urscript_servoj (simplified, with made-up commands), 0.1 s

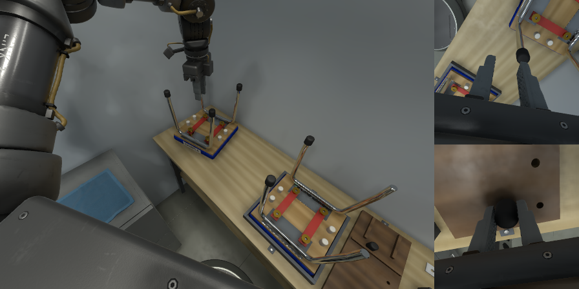R joints 60 71 -121 130 -42 -42 -19, 212 -397 44, 1 0 -100, -47 -88 0, 26. L joints 123 21 -126 81 -72 34 -125, 601 249 410, 0 -1 -100, 100 -2 0, 29. Torso joints 821. Base. Camera 124 25 753, 61 21 -76, 32 -95 0
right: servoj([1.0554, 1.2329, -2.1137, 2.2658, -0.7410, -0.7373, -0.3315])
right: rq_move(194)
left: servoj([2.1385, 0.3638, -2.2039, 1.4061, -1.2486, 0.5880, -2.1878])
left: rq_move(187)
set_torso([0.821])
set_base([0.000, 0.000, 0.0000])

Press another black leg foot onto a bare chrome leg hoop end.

right: servoj([1.1767, 1.2425, -2.0881, 2.3518, -0.9332, -0.6880, -0.1703])
right: rq_move(254)
left: servoj([2.1374, 0.3630, -2.2051, 1.4031, -1.2483, 0.5890, -2.1900])
set_base([0.000, 0.000, 0.0001])
